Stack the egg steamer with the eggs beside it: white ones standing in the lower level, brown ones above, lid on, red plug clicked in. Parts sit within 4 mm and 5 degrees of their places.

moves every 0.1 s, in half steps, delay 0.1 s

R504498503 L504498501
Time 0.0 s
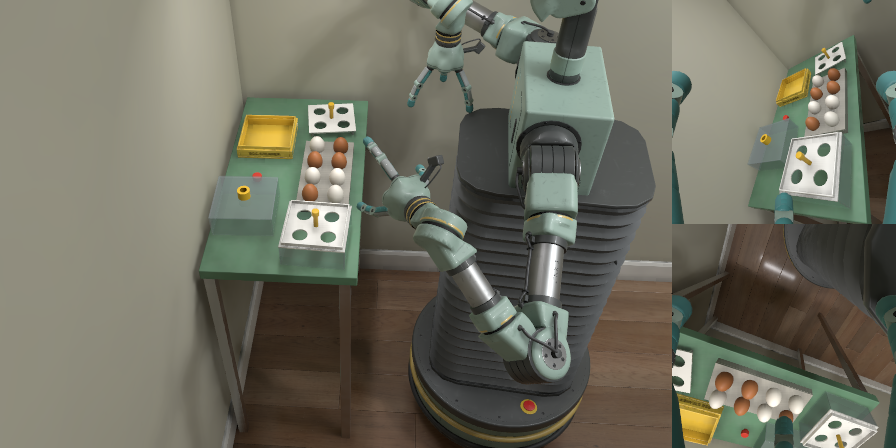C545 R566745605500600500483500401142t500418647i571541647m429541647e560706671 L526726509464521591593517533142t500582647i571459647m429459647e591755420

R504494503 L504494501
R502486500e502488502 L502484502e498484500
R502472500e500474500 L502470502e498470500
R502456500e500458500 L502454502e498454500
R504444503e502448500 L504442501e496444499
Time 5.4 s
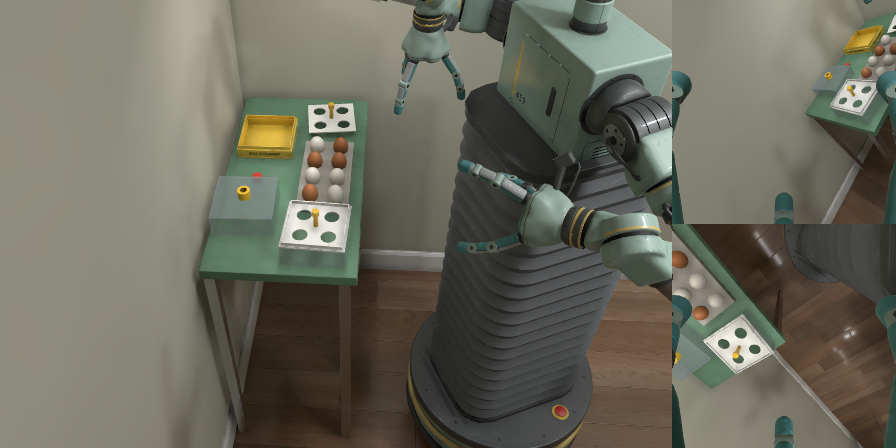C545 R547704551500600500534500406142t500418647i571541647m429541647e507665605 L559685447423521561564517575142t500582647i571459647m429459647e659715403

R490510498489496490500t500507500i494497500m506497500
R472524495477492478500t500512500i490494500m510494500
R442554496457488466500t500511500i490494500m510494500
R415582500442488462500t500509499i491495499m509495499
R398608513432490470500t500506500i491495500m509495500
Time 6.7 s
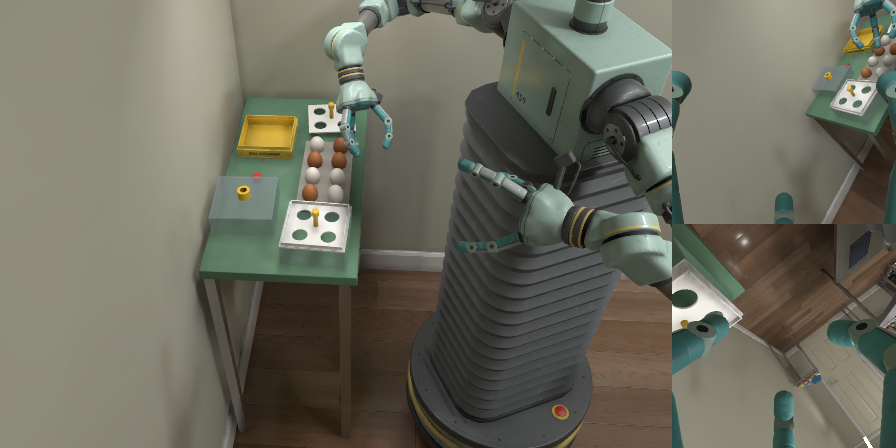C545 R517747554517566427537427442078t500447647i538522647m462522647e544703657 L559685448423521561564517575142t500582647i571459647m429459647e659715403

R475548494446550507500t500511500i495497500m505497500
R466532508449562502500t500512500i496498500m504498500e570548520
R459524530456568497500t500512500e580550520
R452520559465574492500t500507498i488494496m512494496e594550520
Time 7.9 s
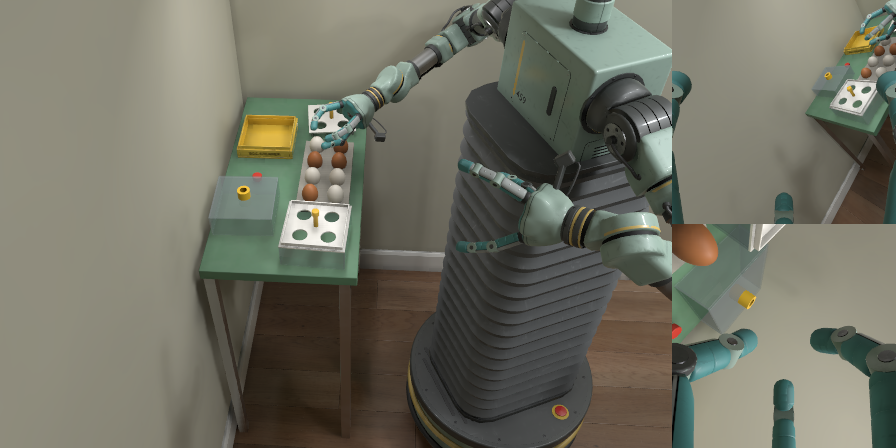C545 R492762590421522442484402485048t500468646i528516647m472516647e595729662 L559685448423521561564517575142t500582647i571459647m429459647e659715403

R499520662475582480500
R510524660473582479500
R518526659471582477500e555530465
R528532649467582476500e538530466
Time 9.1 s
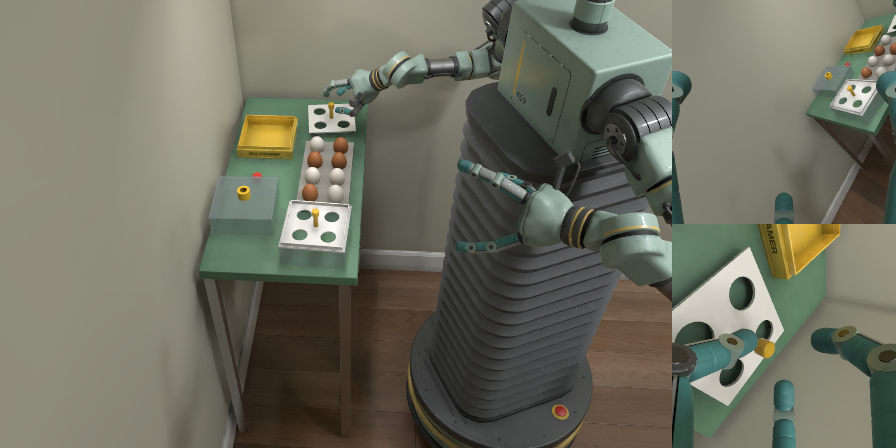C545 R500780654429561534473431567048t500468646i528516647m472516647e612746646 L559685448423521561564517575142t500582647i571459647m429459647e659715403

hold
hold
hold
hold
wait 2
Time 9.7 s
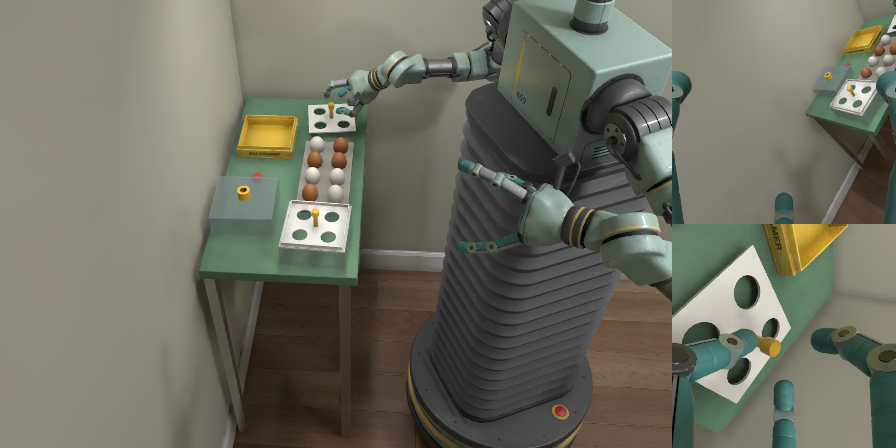C545 R501781654431563535474433569048t500468646i528516647m472516647e611746645 L559685448423521561564517575142t500582647i571459647m429459647e659715403

R502496500
hold
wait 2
Rt500514500i490494500m498501500
Rt500510503i492495502
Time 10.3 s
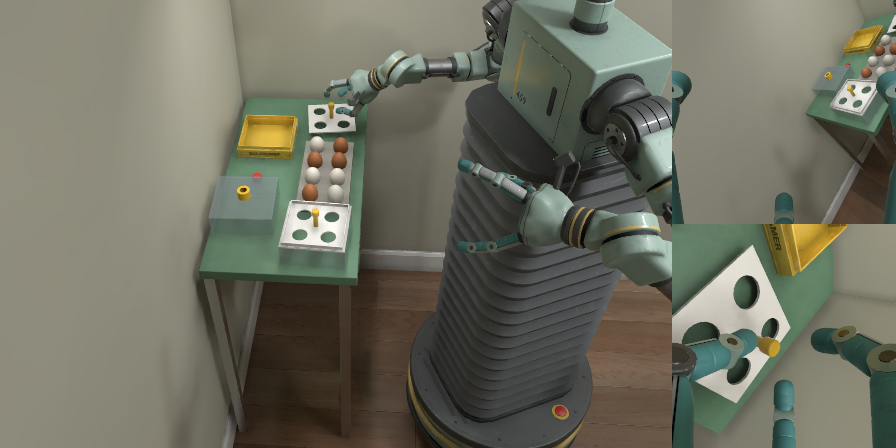C545 R501780654431563535474433569048t500469646i528516647m472516647e611746645 L559685448423521561564517575142t500582647i571459647m429459647e659715403

Rt500512502i492495502
Rt500514499i492495501
Ri489494499
Ri488494498
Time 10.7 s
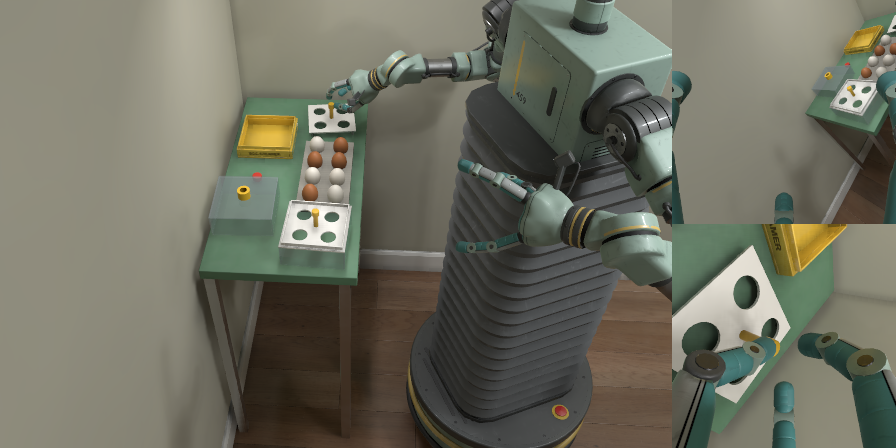C545 R501780654430563535474433569029t500487648i517510649m470517647e611746645 L559685448423521561564517575142t500582647i571459647m429459647e659715403

hold
Rt500501500
hold
hold
R497512506
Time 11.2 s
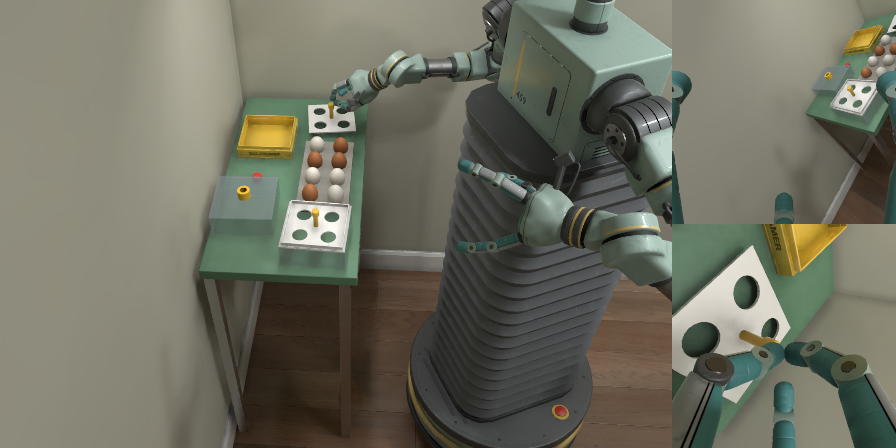C545 R501780654430563535474433569019t500492647i507505647m470517647e611746645 L559685448423521561564517575142t500582647i571459647m429459647e659715403

R490526509500502500500e488504498
R484538511e483508495
R480542511
R482536511
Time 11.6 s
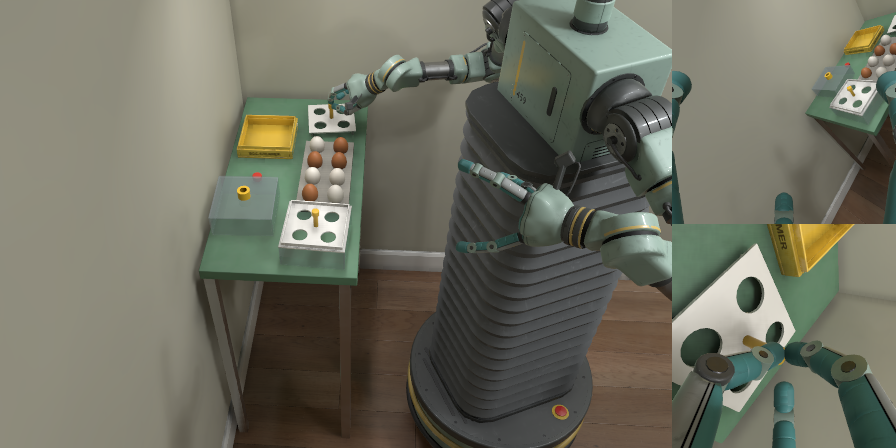C545 R499785655431563536474433569018t500492647i507505647m470517647e609747645 L559685448423521561564517575142t500582647i571459647m429459647e659715403

R488526508
R495514505
Ri500499499
hold
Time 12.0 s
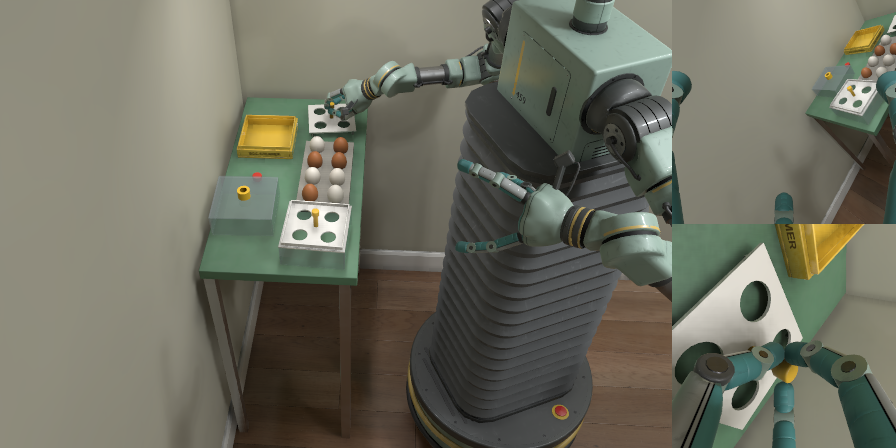C545 R496790656431563536475433569019t500492647i507505647m470517647e607748644 L559685448423521561564517575142t500582647i571459647m429459647e659715403

hold
Rt500504500i496498500m504498500
Rm505497500
hold
Ri497497499m505497500
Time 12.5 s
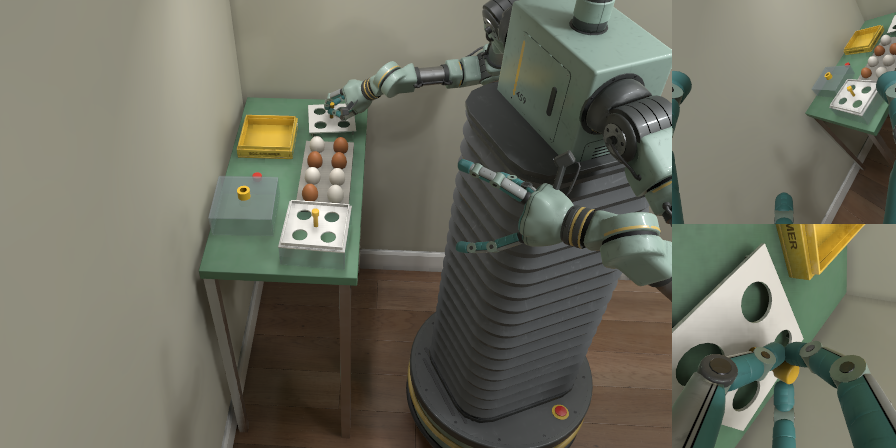C545 R496790656431563536474433569015t500493647i507505648m473516647e607749644 L559685448423521561564517575142t500582647i571459647m429459647e659715403

Rm505497500
Ri497497498m501499500
Rt500506497i492494495m505497498
Rt500510495i487492492m510494496
R500494502
R500472502t500510495
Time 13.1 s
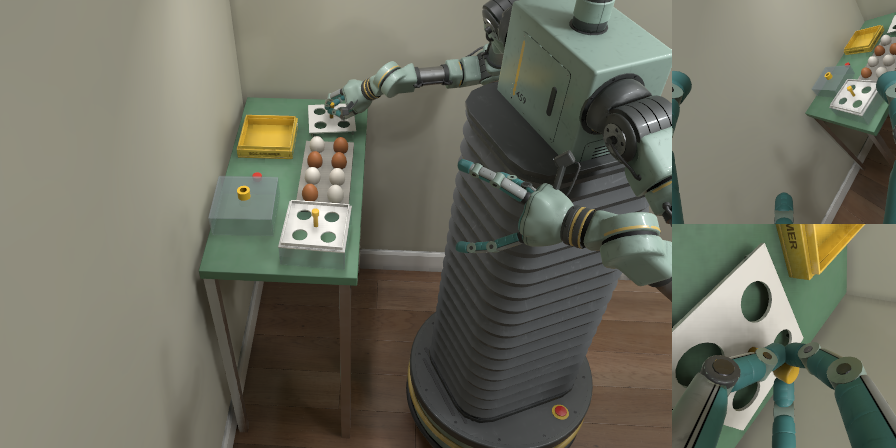C545 R496790656431563536474433569010t500494647i505504648m477513647e607749644 L559685448423521561564517575142t500582647i571459647m429459647e659715403

R498446500m509495496
R485418493498502500500
R466406484498504500500e447490515
R432422468498506500500t500510494i487491491m511495495e409506499
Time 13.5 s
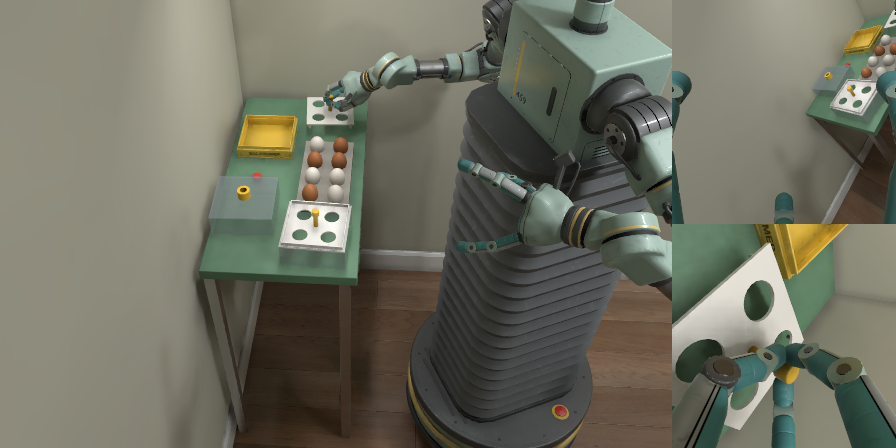C545 R495781656431563536475433570010t500495647i505505648m477513646e606747646 L559685448423521561564517575142t500582647i571459647m429459647e659715403

R406450456500508498500t500511494i485490490m512494495e380518478
R387474447498508498500t500512493i484489489m513493494e365528459
R381482446500508500500e361524446
R382486444498508500500e366518439
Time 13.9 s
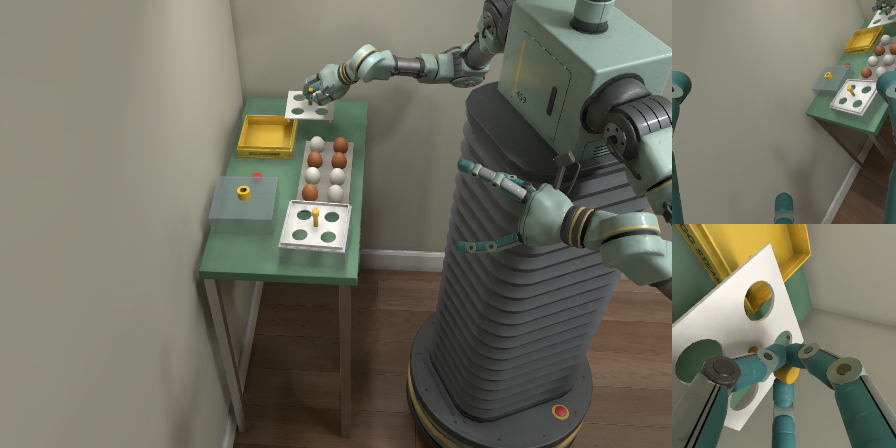C545 R479773648433564538477434571010t500495647i505505648m477513646e588749643 L559685448423521561564517575142t500582647i571459647m429459647e659715403

R384490444
R386500444498506500500
R395514450498506500500
R423532463
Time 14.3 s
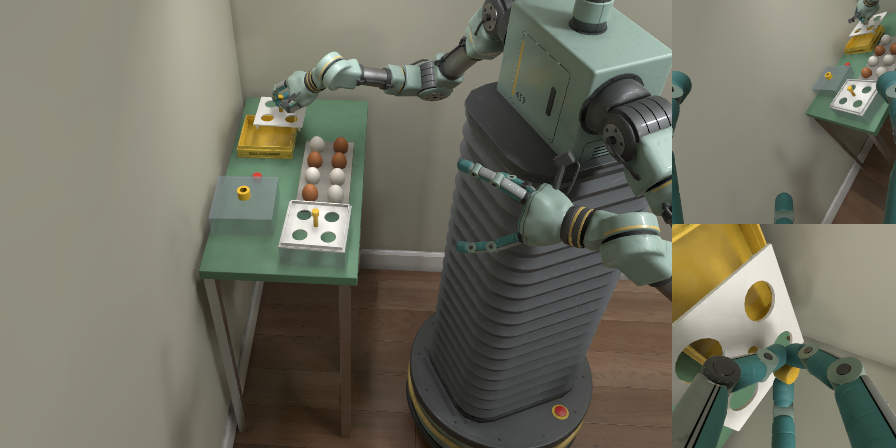C545 R459772639435565541480434573010t500495647i505505648m477513646e566752632 L559685448423521561564517575142t500582647i571459647m429459647e659715403

R457544479500502500500e461498469
R485536491e486500487
R498518498e494500497
Rt500509496i488492493m509496497e496498499
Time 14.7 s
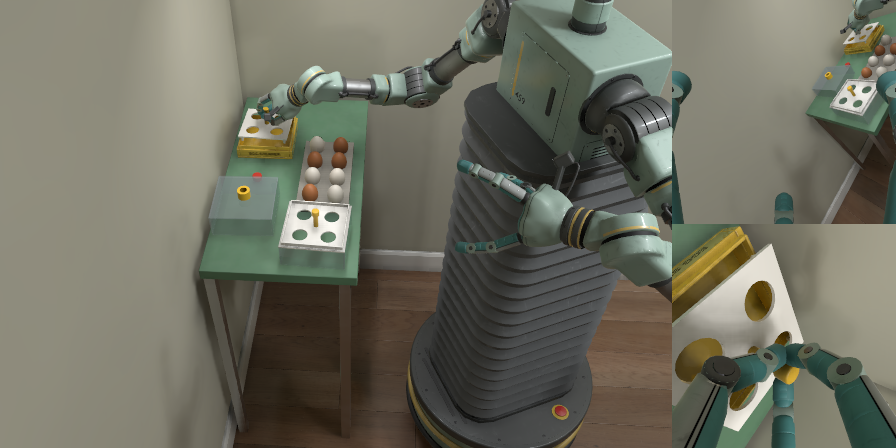C545 R451779635436565542481434573010t500495647i505505648m477512646e556752625 L559685448423521561564517575142t500582647i571459647m429459647e659715403

R502500500
hold
Rt500509495i488491492
R502502500500498500500
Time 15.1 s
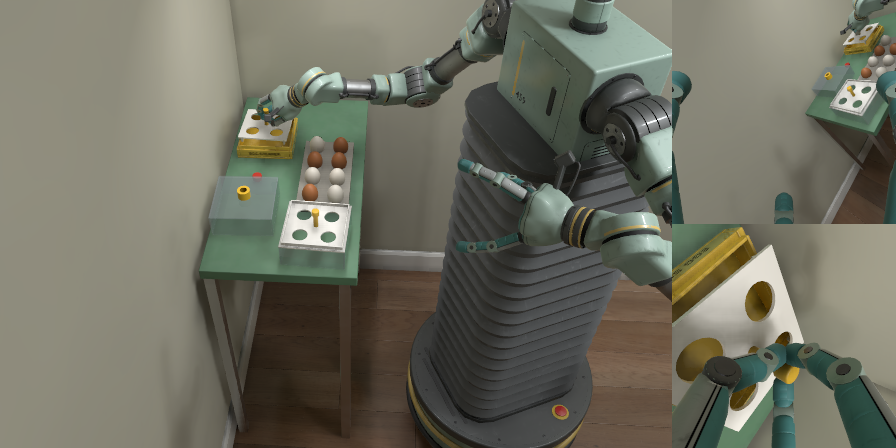C545 R451779635436565541481435573010t500495647i505505648m477513646e556751625 L559685448423521561564517575142t500582647i571459647m429459647e659715403

R504510501502492498500
R504518501505490497500
R502520500
R502524500
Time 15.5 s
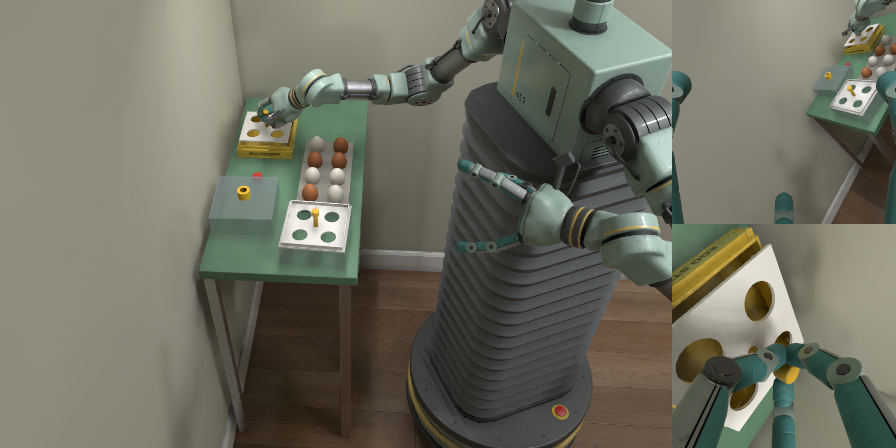C545 R451782635435565540477434571010t500495647i505505648m477513646e557751626 L559685448423521561564517575142t500582647i571459647m429459647e659715403

R502528500
R502530500t500510495i487491491m511495496
R502526500t500511494i485490490m512494495
R502518500t500512493i484489489m513493494
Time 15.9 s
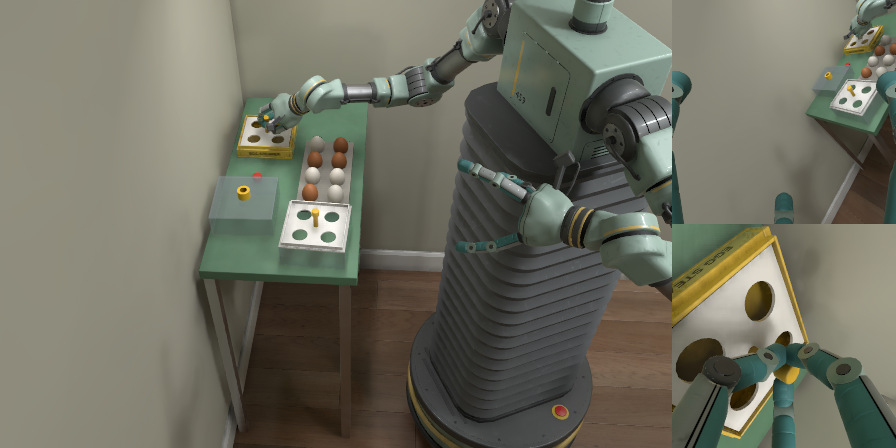C545 R450787634435565540477433571010t500495647i505505648m477513646e558752626 L559685448423521561564517575142t500582647i571459647m429459647e659715403

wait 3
Rt500506497i492494495m507496498
Rt500499500i499500500m500499500
Rt500498500i501501500m499501500
Rt500497500i502501500m498501500
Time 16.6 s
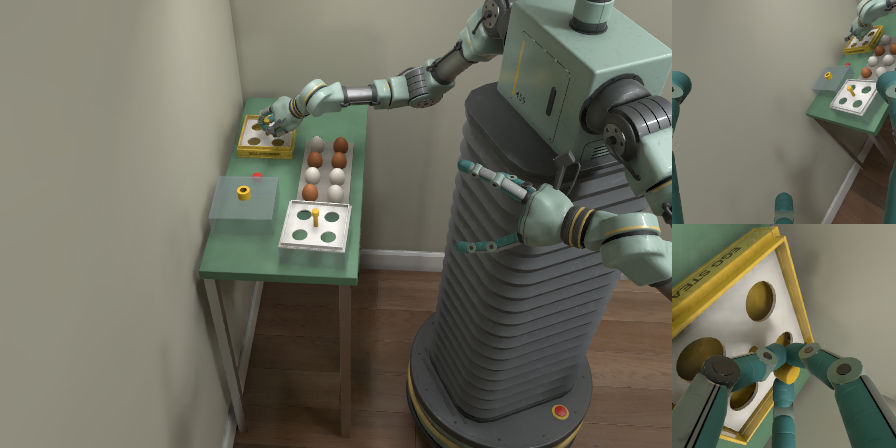C545 R451788634435565540477433571012t500494647i506505648m476513646e558752625 L559685448423521561564517575142t500582647i571459647m429459647e659715403

Rt500497499i503502499m497502499
Rt500489500i510505499m493504500
Rt500480500i518509499m486508500
Rt500482500m489507500
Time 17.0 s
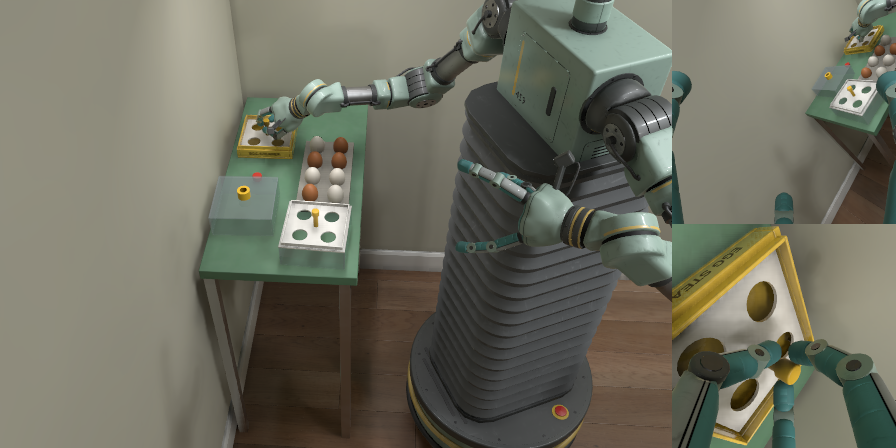C545 R451789634435565540477433571026t500486647i512508647m471516646e558752625 L559685448423521561564517575142t500582647i571459647m429459647e659715403

Rm494503500
Rm501500501
R512488498m504498501
R528474492498498500500m505497500
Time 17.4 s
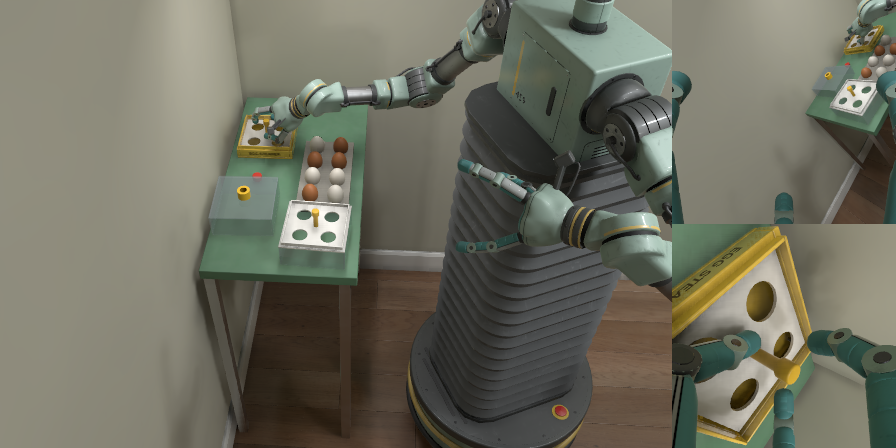C545 R451788634435565540477433571051t500471647i525515647m464521647e558752625 L559685448423521561564517575142t500582647i571459647m429459647e659715403

R549466486493496493500m506497500e526504516
R566466481487494482500m506496500e527502519
R581470477481492470500m506496500e525502518
R588476472477490466500m505497500e520502512
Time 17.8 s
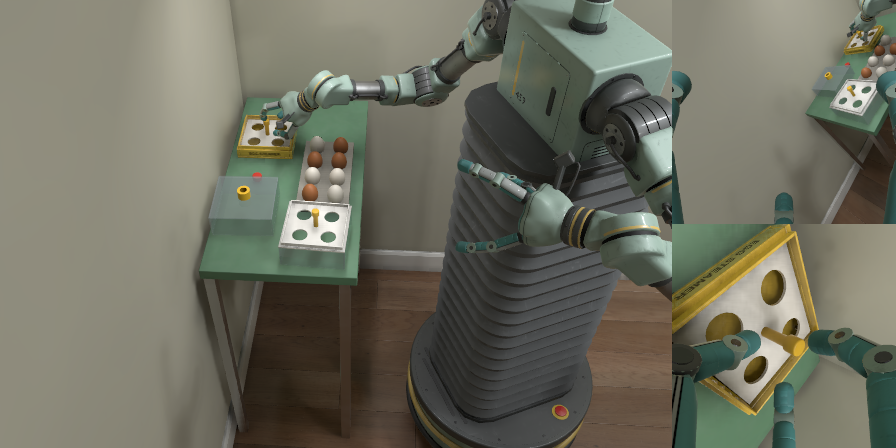C545 R459784632438571535471438573046t500471647i525515647m471517647e562753628 L559685448423521561564517575142t500582647i571459647m429459647e659715403

R588480472476490463500
R590482473476488463500
R588484472476488461500
R590490473476490461500
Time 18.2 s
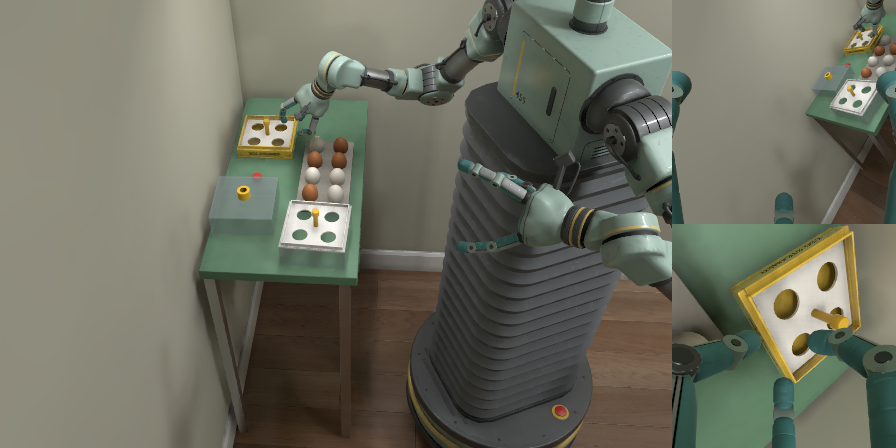C545 R474781627453586521456457578043t500471647i525515647m474515647e566753630 L559685448423521561564517575142t500582647i571459647m429459647e659715403

R579500475479492468500
R562516482484494477500
R538524488490496486500
R521518495
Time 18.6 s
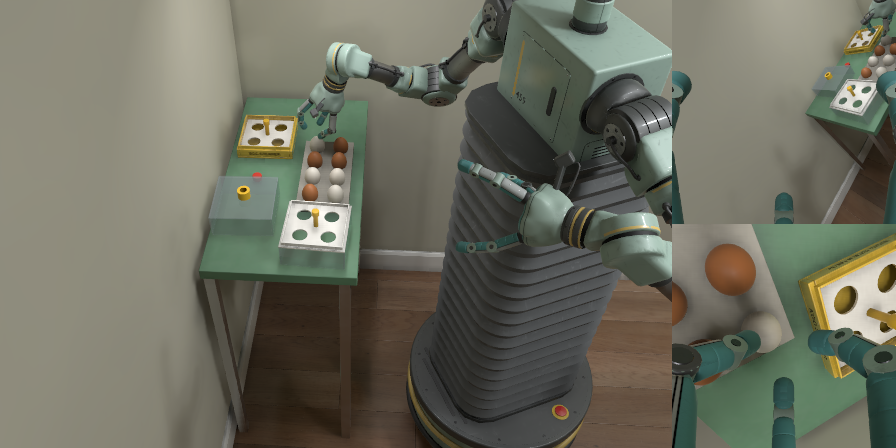C545 R487782622468594509446474580043t500471647i525515647m474515647e569754630 L559685448423521561564517575142t500582647i571459647m429459647e659715403

hold
R502500500498500498500
hold
hold
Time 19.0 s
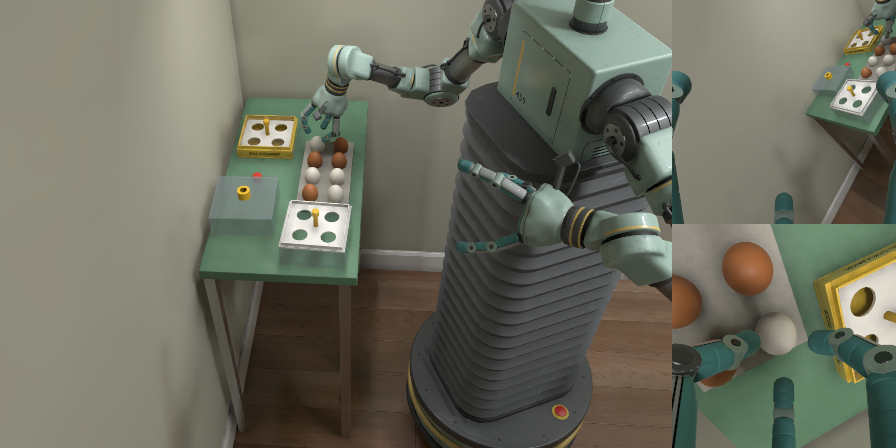C545 R489784622470595507445476580043t500471647i525515647m474515647e570755630 L559685448423521561564517575142t500582647i571459647m429459647e659715403

R502498500
R502500500
R502512500
R500528502
R498542502
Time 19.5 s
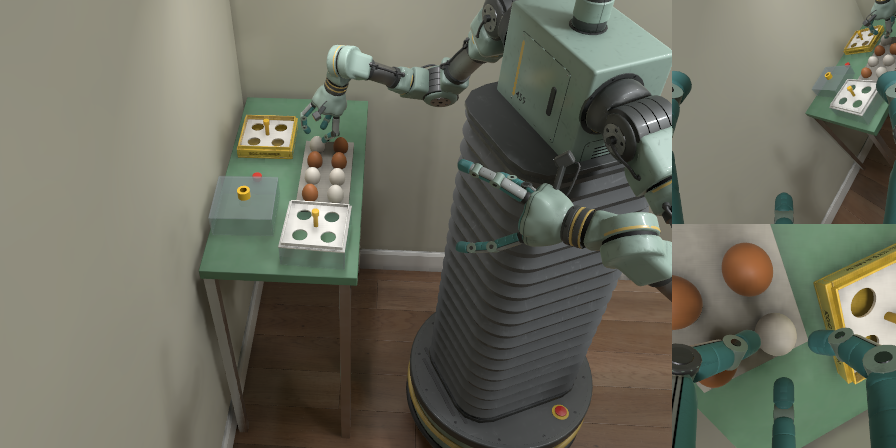C545 R489785622470595507445477580043t500471647i525515647m474515647e570755630 L559685448423521561564517575142t500582647i571459647m429459647e659715403

R498546502
R500540502
R500528502502500502500
R502516502
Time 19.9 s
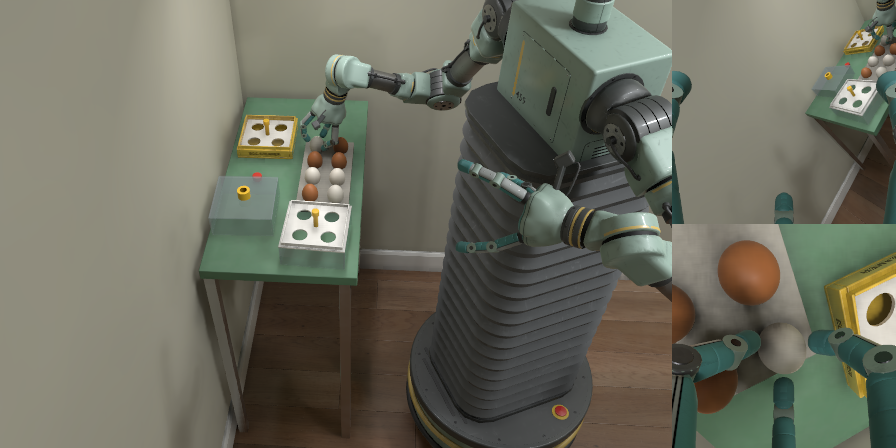C545 R488792622470595507445477580043t500471647i525515647m474515647e572756628 L559685448423521561564517575142t500582647i571459647m429459647e659715403

hold
R502500500500500500500
hold
hold
hold
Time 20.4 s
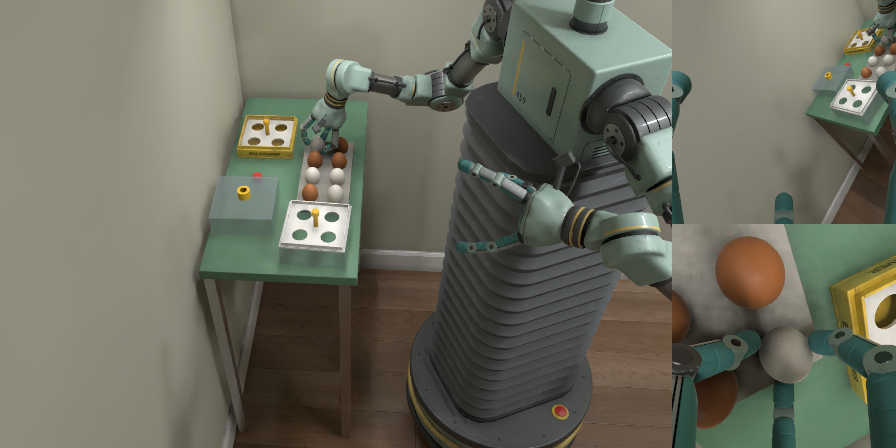C545 R488794622470595508445476580043t500471647i525515647m474515647e573757628 L559685448423521561564517575142t500582647i571459647m429459647e659715403

Rt500505500i495497500m505497500
hold
Rt500505500i498498500m505497500
Rt500505500i500500499m501500499
Rt500503499i494496498m505497498
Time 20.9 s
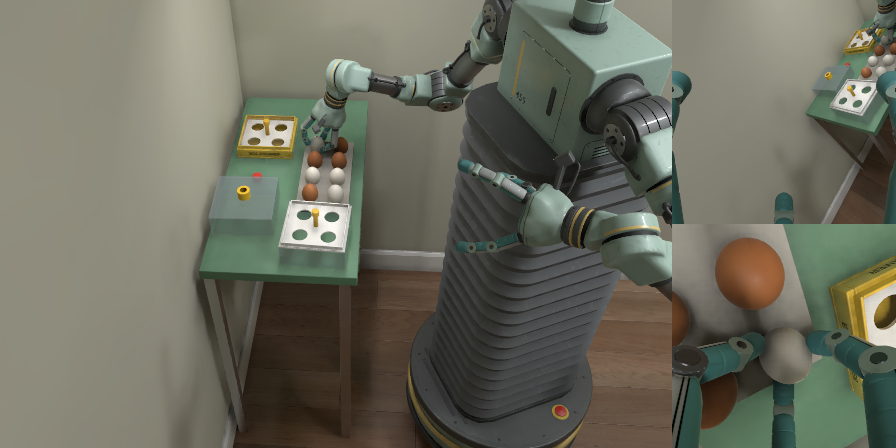C545 R488794622470595508445476580037t500475647i524514648m477513648e573757628 L559685448423521561564517575142t500582647i571459647m429459647e659715403

Rt500506497i489494496m509495496
Ri488493496m510494496
hold
Rt500506498
R502496502m510495496
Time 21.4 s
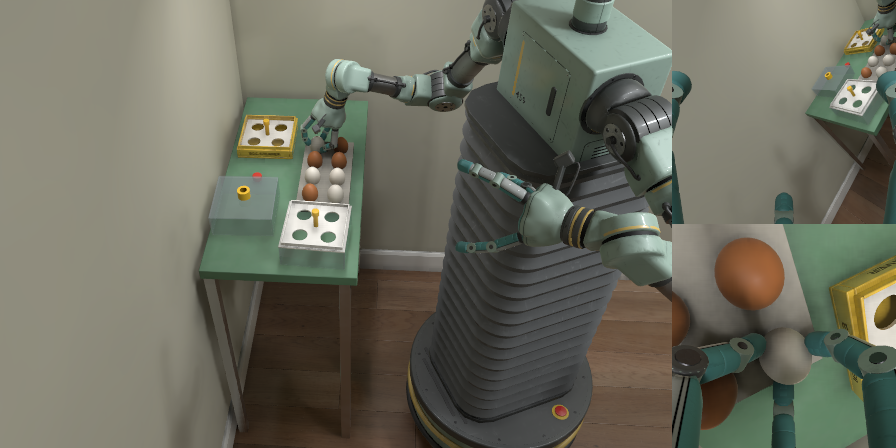C545 R488794622470595508445476580035t500476646i523513647m478512647e573757628 L559685448423521561564517575142t500582647i571459647m429459647e659715403

R502494502
R502492500
R502492500t500507497
Rm511495496
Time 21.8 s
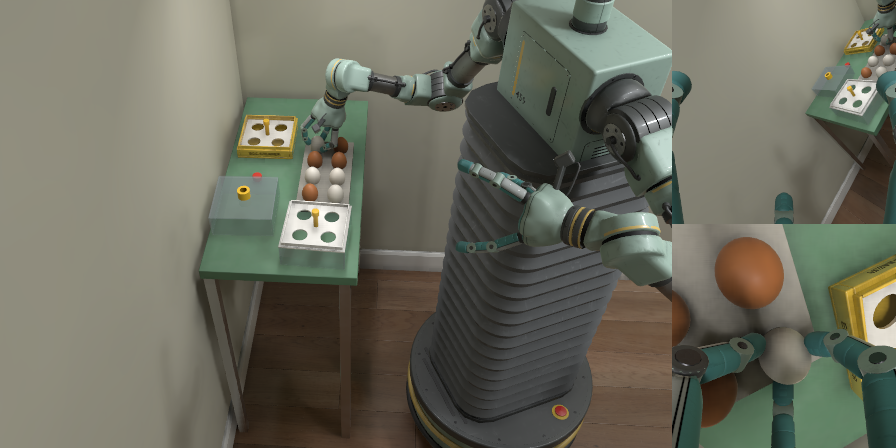C545 R488794622470595508445476580035t500476647i523513647m478512647e573757628 L559685448423521561564517575142t500582647i571459647m429459647e659715403

Ri489494496
Rt500508497i488494495
hold
Rm512495495
hold
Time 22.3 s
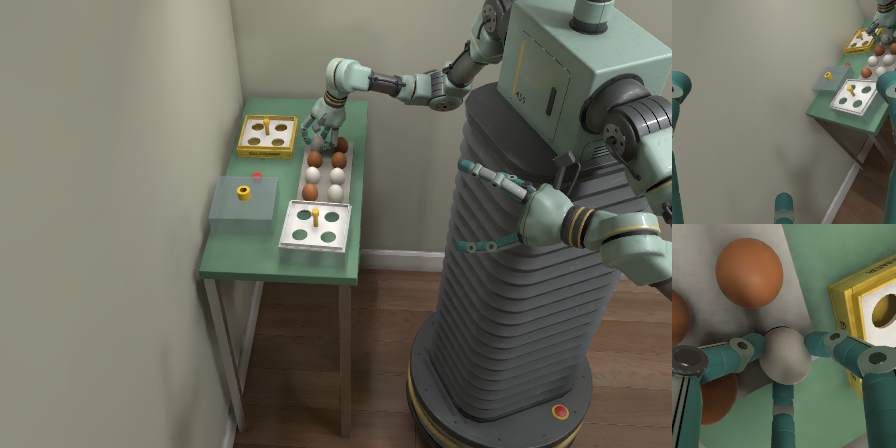C545 R488793622470595508445476580034t500476646i522513647m478512647e573757628 L559685448423521561564517575142t500582647i571459647m429459647e659715403

R502496502500492500500m513495495
R502496502500486500500t500509497i488493495
R502496502500480500500
R502498502500478500500
